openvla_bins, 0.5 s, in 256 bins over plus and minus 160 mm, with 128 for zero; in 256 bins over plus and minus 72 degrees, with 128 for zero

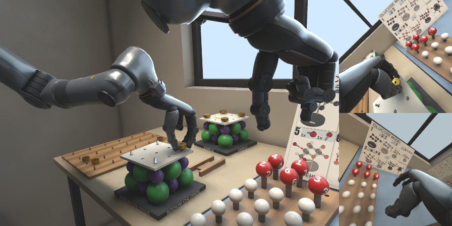R 168 4 340, 8 98 21, 97 -12 20, 40, tips 17 8 124, 27 84 125, 6 44 75, -13 40 67. L 30 76 603, 7 98 21, -83 17 -54, 18, tips 18 -29 123, 25 -63 124, 6 -64 124, -14 -43 57. Base. Camera 329, -8 -98 -20

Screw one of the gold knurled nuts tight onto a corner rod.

128 128 128 128 128 128 105 128 128 128 128 128 128 128 128 128 128 128 128 127 128 129 135 230 149 6 128 128 128 128 129 127 128 128 128 128 128 128 128 128 128
